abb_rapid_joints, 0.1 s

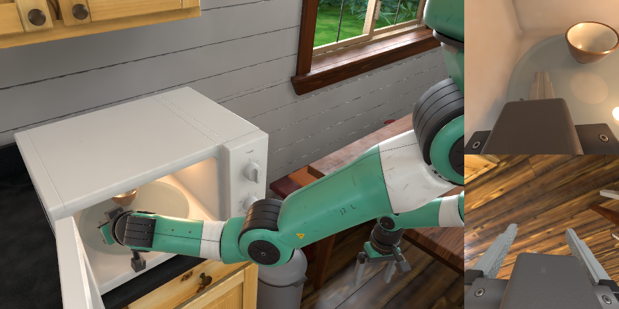R joints -42 33 21 0 -54 42, 275 44 735, 0 0 -100, 0 -100 0, 80. L joints 68 38 46 45 -38 -56, 339 737 980, 69 51 -52, 59 -80 0, 0. Torso joints 383. Camera -308 503 1573, 83 -10 -55, -12 -99 -1
T_ROB_R: MoveAbsJ [-41.5,33.2,20.7,0.0,-53.8,41.6], vmax, fine, tool0;
T_ROB_R: g_MoveTo 80.0;
T_ROB_L: MoveAbsJ [67.6,38.4,45.6,45.2,-38.5,-55.8], vmax, fine, tool0;
T_ROB_L: g_MoveTo 0.0;
Set_torso [383.2];

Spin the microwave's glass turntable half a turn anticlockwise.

T_ROB_R: MoveAbsJ [-41.4,31.0,25.4,-0.1,-56.5,41.4], vmax, fine, tool0;
T_ROB_L: MoveAbsJ [68.9,27.6,63.7,39.2,-44.5,-48.2], vmax, fine, tool0;
T_ROB_L: g_MoveTo 0.2;
Set_torso [382.2];
